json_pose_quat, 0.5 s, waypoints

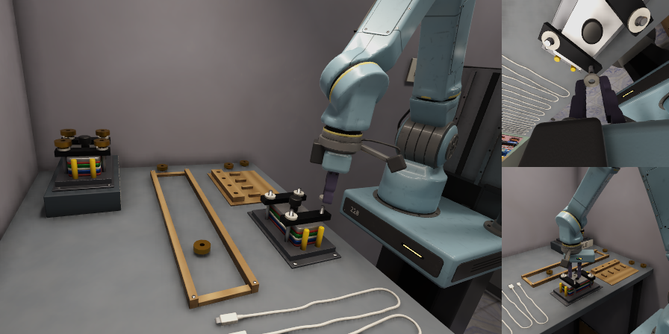R 429 100 108, 0 0 -100, -63 -78 0, 19. Camera 769 461 318, -42 -84 -34, -91 41 11
{"arm": {"position": [0.429, 0.100, 0.108], "rotation": [0.000, 0.943, -0.334, -0.002], "gripper": 0.019}}

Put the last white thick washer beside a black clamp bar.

{"arm": {"position": [0.429, 0.099, 0.087], "rotation": [-0.004, 0.943, -0.334, -0.002], "gripper": 0.010}}
